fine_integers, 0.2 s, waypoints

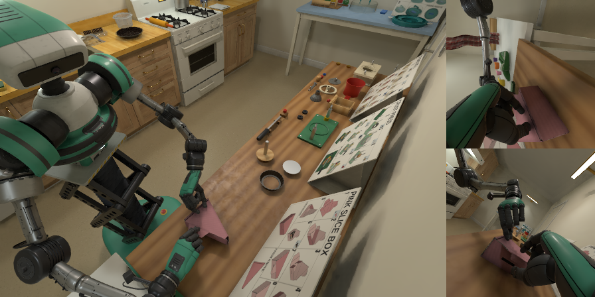R 518 -211 929, 13 66 -74, 15 72 67, 12, tips 17 38 125, 15 87 126, 6 44 75, -10 40 66, -22 39 59. L 505 -99 947, 60 -33 -73, 50 87 2, 8, tips 15 -31 125, 15 -63 126, 6 -44 74, -10 -40 66, -22 -39 60. Base. Camera 701 -445 1658, -20 66 -72, 96 27 -2
51831,-21052,92888,2882,28511,11039,1194,1740,3820,12529,1486,8677,12558,637,4350,7471,-957,4007,6640,-2170,3929,5925,50526,-9862,94677,6240,23212,-2249,756,1515,-3095,12452,1509,-6326,12570,625,-4377,7419,-966,-4009,6573,-2150,-3892,5956,0,0,0

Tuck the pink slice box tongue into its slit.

52029,-21092,92722,2891,28529,11059,1192,1760,3834,12527,1493,8659,12551,638,4351,7480,-957,4010,6653,-2146,3933,5854,50658,-9884,93483,6338,23371,-2123,1186,1920,-2943,12514,1509,-6924,12569,639,-4361,7469,-968,-4011,6577,-2127,-3854,6010,1,4,0
